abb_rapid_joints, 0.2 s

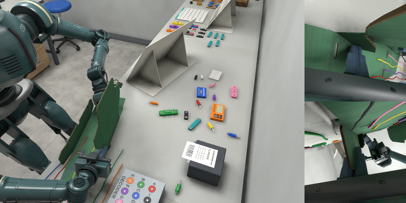R joints 51 49 -67 70 143 -71 81, 493 -185 848, -5 94 -34, -100 -5 1, 2. L joints 55 35 -81 112 39 -50 92, 452 -9 824, 43 -55 -72, 1 -79 61, 0. Torso joints 356. Base. Camera 780 -634 1558, -16 72 -68, 98 22 0
T_ROB_R: MoveAbsJ [51.3,49.3,-66.5,70.0,143.2,-70.9,81.1], vmax, fine, tool0;
T_ROB_R: g_MoveTo 2.4;
T_ROB_L: MoveAbsJ [55.5,35.1,-81.0,112.4,39.3,-50.1,91.8], vmax, fine, tool0;
T_ROB_L: g_MoveTo 0.0;
Set_torso [355.8];
Set_base [0.0,0.0,0.0];

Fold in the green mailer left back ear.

T_ROB_R: MoveAbsJ [50.8,49.2,-66.6,70.0,143.0,-70.3,80.8], vmax, fine, tool0;
T_ROB_R: g_MoveTo 1.1;
T_ROB_L: MoveAbsJ [56.5,32.1,-81.0,109.4,38.6,-51.5,92.3], vmax, fine, tool0;
Set_base [0.1,0.1,0.0];
